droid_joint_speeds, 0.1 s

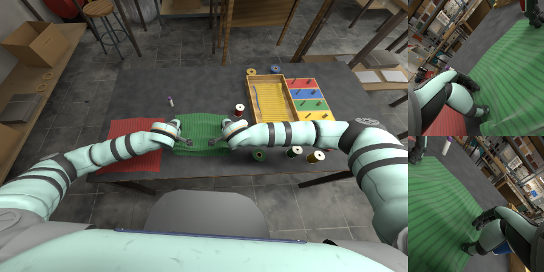R joints 62 39 -83 113 46 -94 122, 440 -62 13, 1 0 -100, 100 6 1, 40, tips 12 12 104, 18 65 106, 3 64 105. L joints 35 42 -56 119 39 -101 106, 429 133 13, 1 0 -100, -100 -6 -1, 39, tips 13 -15 105, 18 -63 106, 4 -70 106. Torso joints 221. Base. Camera 140 4 583, 44 3 -90, 5 -100 -1

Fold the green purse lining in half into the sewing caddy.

[0.00, 0.00, 0.00, 0.00, 0.00, 0.00, 0.00, 0.71, 0.000, 0.009, 0.000, 0.000, 0.000, 0.000, 0.000, -0.014, 0.001, 0.00, 0.00, 0.00, 0.00, 0.00, 0.00, 0.00, 0.57, 0.000, -0.009, 0.000, 0.000, 0.000, 0.000, 0.000, 0.000, 0.000, 0.000, 0.000, 0.000, 0.00]
